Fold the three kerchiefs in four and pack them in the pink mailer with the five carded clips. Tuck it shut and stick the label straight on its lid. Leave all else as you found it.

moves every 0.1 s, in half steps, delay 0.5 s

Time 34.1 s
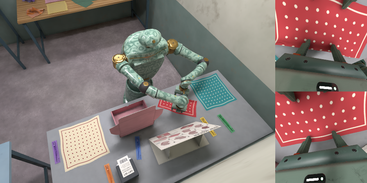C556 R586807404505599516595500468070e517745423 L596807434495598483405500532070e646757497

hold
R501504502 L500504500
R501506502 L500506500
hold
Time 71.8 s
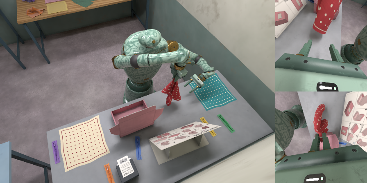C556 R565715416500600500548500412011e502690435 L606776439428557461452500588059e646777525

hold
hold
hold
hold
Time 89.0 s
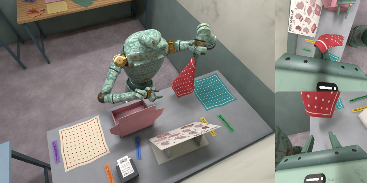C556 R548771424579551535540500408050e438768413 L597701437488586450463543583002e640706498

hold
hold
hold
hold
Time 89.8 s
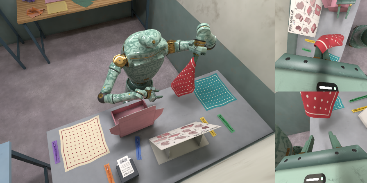C556 R548771424579551535540500408050e438768413 L597701437488586450463543583002e640706498

hold
hold
R499498503501500497500 L502500499500492500500
R499496503 L501502497501484502500
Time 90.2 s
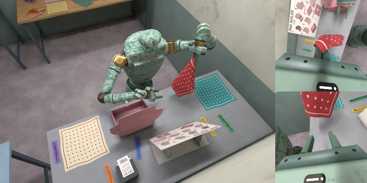C556 R548771424579551535540500408050e438768413 L597701437488586450463543583002e640706498

R499494503502500495500 L501504497502478504500
R500494504502500495500 L503504496502478504500
R498494505503500496500 L504504495500478504500
R498494505503500496497 L503504496499480503500
R498494505502500495500 L503506496501478502500
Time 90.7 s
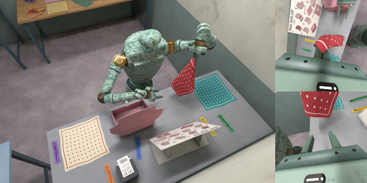C556 R548771424580550535540500408050e438768413 L597701437489586450460542581002e640706499

R497496504502500495500 L501504497502478504500
R497494504 L503504496500478504500
R499494503503500496500 L503504496500480504500
R500494504502500495500 L504504498502480504500
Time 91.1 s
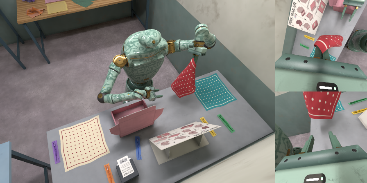C556 R548770425581547535540500408050e437769414 L597702436495586450447540574002e639704500

R498496505502500495500 L501504497502478504500
R497494504 L501504497501478502500
R499494503503500496500 L503504496499478503500
R500494504503500496500 L504504498500480504500
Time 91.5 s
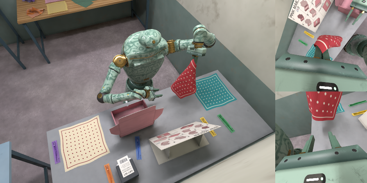C556 R548769425582544536540500408047e436770414 L598703435500586450436539567002e638702500

R498496505502500495500 L504504498502480504500
R498494505502500495500 L503504496502478504500
R497494504 L501504497502478504500
R497494504503500496500 L501504497500478504500
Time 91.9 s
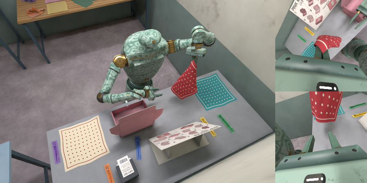C556 R548768426584541536540500408047e435771415 L598704435505587451426536557002e637700501

R497494504502500495497 L504506498499478503500
R499494503502500495500 L504504498501480502500
R500494504 L502504499502480504500
R500496504503500496500 L501504497502478504500
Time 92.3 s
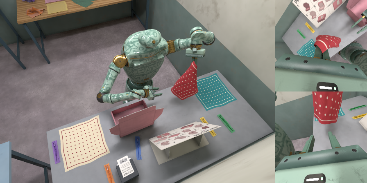C556 R547767427585538537540500408047e435772416 L599705434510588453417534545002e636698502

R498494505502500495500 L501504497500478504500
R497494504502500495500 L501504497500478504500
R497494504503500496500 L504504498499480503500
R498494505503500496500 L504504498501480502500
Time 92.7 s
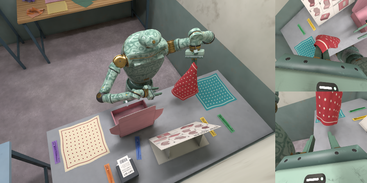C556 R547766428586534537540500408044e434773417 L600707433516588456410531530002e634694502

R498494505502500495497 L502506499502478504500
R499496503502500495497 L502504499502478504500
R499496503 L502504499500478504500
R500494504501500497500 L501504497500478504500
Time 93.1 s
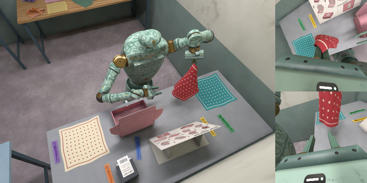C556 R547765428587531538540500408044e433774418 L600708433520589459405528516002e632692503

R498494505502500495500 L501504497502478504500
R497494504 L502504499501480502500
R497494504503500496500 L502504499499480503500
R498494505503500496500 L502504499500478504500
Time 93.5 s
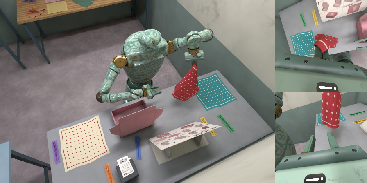C556 R547764429588528538540500408041e432775419 L601709432524590463404526501002e629689503

R498496505502500495500 L501504497502478504500
R497494504502500495500 L501504497502480504500
R499494503 L502504499501480502500e492496493
R499496503501500497500
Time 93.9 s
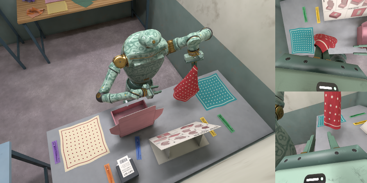C556 R546762430589525538540500408041e432776420 L601710432527591468404524487002e627687502

L500502500
hold
hold
hold
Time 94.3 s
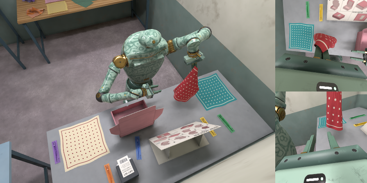C556 R546761431590522539540500408041e431777420 L601711431529592473406521473002e624685501

hold
hold
hold
hold
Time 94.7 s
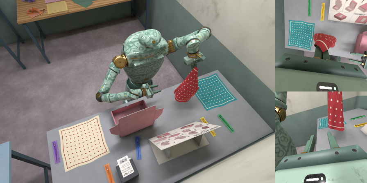C556 R546761431590521539540500408041e431777421 L601711431530592474407521469002e624685501

hold
hold
hold
hold
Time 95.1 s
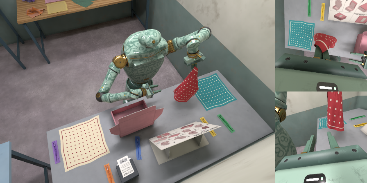C556 R546761431590521539540500408041e431777421 L601711431530592474407521469002e624685501

hold
hold
hold
hold
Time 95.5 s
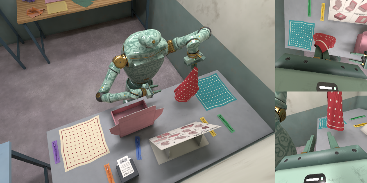C556 R546761431590521539540500408041e431777421 L601711431530592474407521469002e624685501

hold
hold
hold
hold
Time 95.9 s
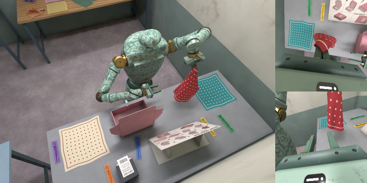C556 R546761431590521539540500408041e431777421 L601711431530592474407521469002e624685501

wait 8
L500496500491492509500
L500494500484486517500
L500492500481484519500
L500492500481486519500e524516512
L499492498481486519500e529524508
L501494497481484519500e527524509
L501494497482484518500
L499492498482484518500
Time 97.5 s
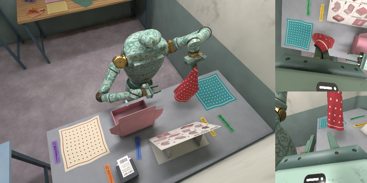C556 R546761431590521539540500408041e431777421 L601711431525592469408512462002e627686503

L500490500481484519500
L500492500481486519500
L502492499481486519500
L501492497481484519500
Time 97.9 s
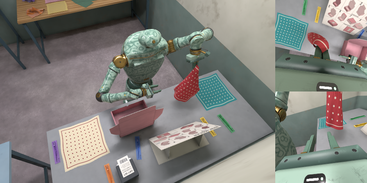C556 R546761431590521539540500408041e431777421 L602709430517589458413494452002e632691506

L501492497481484519500
L501492497481486519500
L502492499481486519500
L501492497482484518500
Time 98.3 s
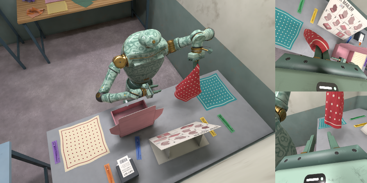C556 R546761431590521539540500408041e431777421 L602708430510585448420476445002e636694510

L501490497482484518500
L501490497481484519500
L500492500481486519500
L500494500483486520500
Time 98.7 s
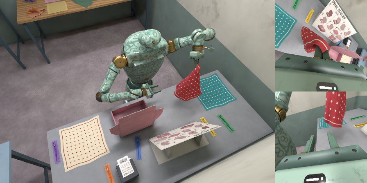C556 R546761431590521539540500408041e431777421 L602706429506579439430460441002e639696513

L500494500492490524500
L498496501499494528500
L498496501499494530500
L498494501499494530500
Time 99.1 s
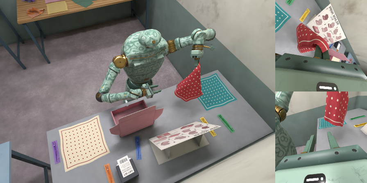C556 R546761431590521539540500408041e431777421 L602704429503569428445441441002e642700517

L496494502500494531500
L496496500500494531500
L497496499502496530500
L498494501501496529500
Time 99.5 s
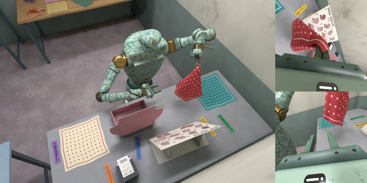C556 R546761431590521539540500408041e431777421 L602703429496566425461430441002e644703519

L498494501499494530500
L498494501500494531500
L498494501500494531500
L497494499499494530500
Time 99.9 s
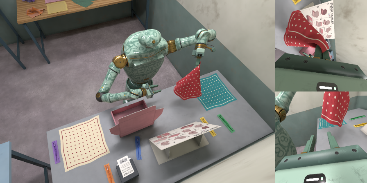C556 R546761431590521539540500408041e431777421 L601702429485564424480423439002e646705520

L496494500499494530500
L498494501502496530500
L498494501502496530500
L497494499500494531500
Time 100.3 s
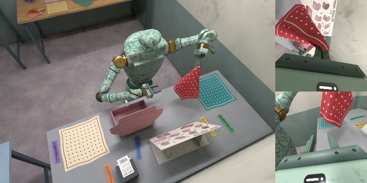C556 R546761431590521539540500408041e431777421 L601702429475560424497421439002e647708522

L497494499499494530500
L498494501499494530500
L498494501500494531500
L500494500500494531500
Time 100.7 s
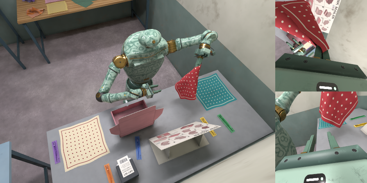C556 R546761431590521539540500408041e431777421 L601700429466554423516423438002e649711523

L499492498501496529500
L499494498501496529500
L497494499500494531500e503508519
L498494501500494531500
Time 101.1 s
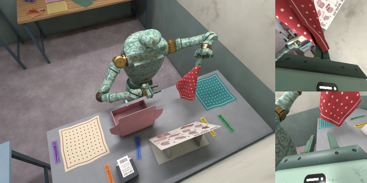C556 R546761431590521539540500408041e431777421 L600699429457545422537430439002e650715526

L498492501500494531500
L500494500500494531500
L501494497499494530500
L500494500500496527500
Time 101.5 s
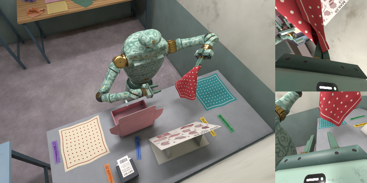C556 R546761431590521539540500408041e431777421 L600698428451536420553440440002e651717528

L500496500500498518500
hold
hold
hold
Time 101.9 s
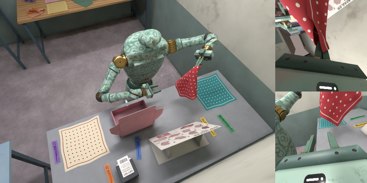C556 R546761431590521539540500408041e431777421 L600697428448524418568454443002e652720531

hold
hold
hold
hold
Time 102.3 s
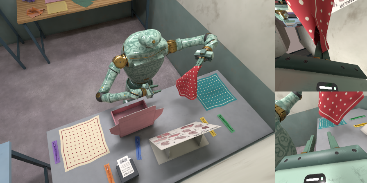C556 R546761431590521539540500408041e431777421 L600696428447519417573461444002e652721532

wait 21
R530518493500512500509
R561538487501524497518
R574544482502530495500
R570542484502530495510e546540506
R566536484501530497500e551546512
R562532486501530497509
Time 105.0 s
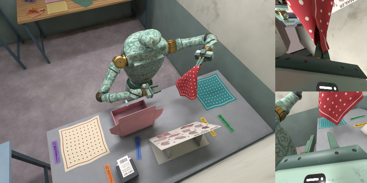C556 R546761431590521538539500408041e432778421 L600696428447519417573461444002e652721532

R560524485500532496500
R556518487502530495500
R551508490503522496500
R547502491502514499500
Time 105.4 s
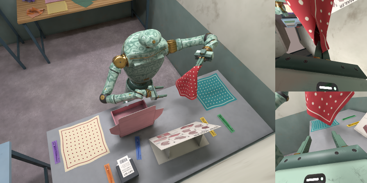C556 R559769427596518522523500403069e439783421 L600696428447519417573461444002e652721532

R546500494
R546500497500502500503
R542500499
R540498499
